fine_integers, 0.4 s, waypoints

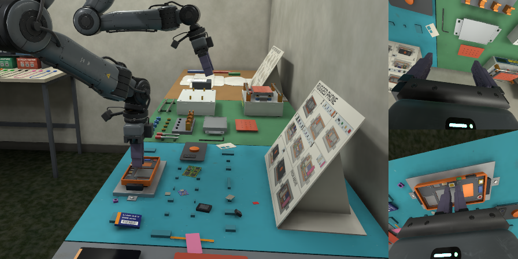R 88 -146 51, 0 0 -100, 1 100 0, 12. L 276 248 256, 34 0 -94, 0 100 0, 94. Base. Camera 313 -1079 458, -6 95 -31, 100 7 1
8757,-14605,5070,169,31392,35,1189,27619,24810,25648,43,27901,-2,9400,0,0,0

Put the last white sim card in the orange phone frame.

8656,-14711,4830,649,31312,-35,1005,27606,24820,25635,41,27903,-17,9400,-3,4,-1
